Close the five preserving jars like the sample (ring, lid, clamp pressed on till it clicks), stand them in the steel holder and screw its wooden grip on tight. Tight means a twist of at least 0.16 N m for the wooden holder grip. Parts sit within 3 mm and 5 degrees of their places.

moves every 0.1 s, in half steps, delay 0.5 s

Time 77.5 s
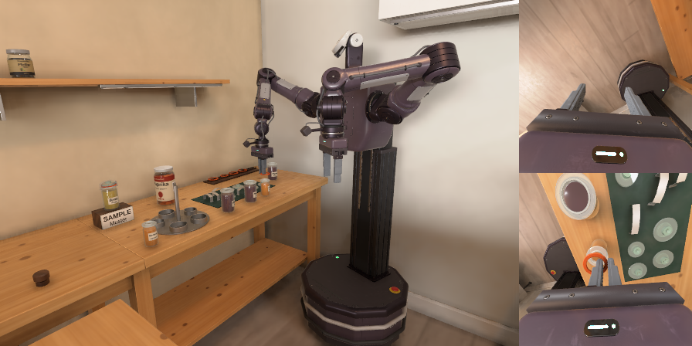C514 R501596622500600500433500575008e510484683 L555567489500600500483500599073e628485486

R496522504
R498524504
R500520504
R502514502
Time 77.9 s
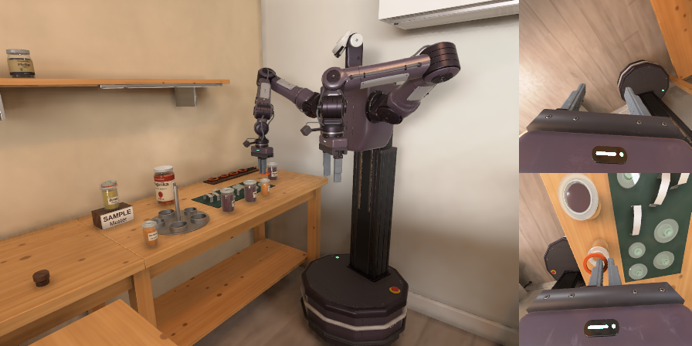C514 R501596622500600499434500575008e510484683 L555567490500600500483500599073e628485486

R502508502
R502504502
hold
hold
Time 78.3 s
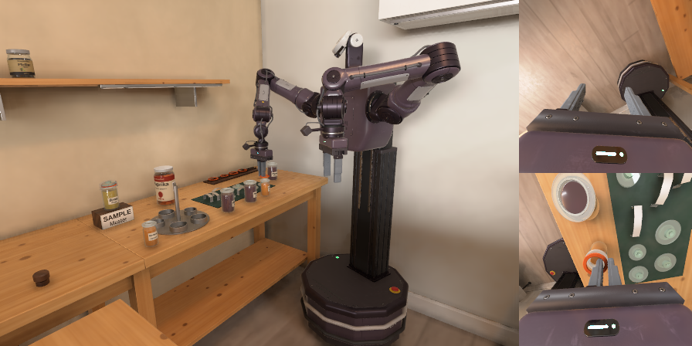C514 R500601623500600500434500575008e508486682 L555567489500600500483500599073e628485486

R500500500502500500512
hold
hold
hold
hold
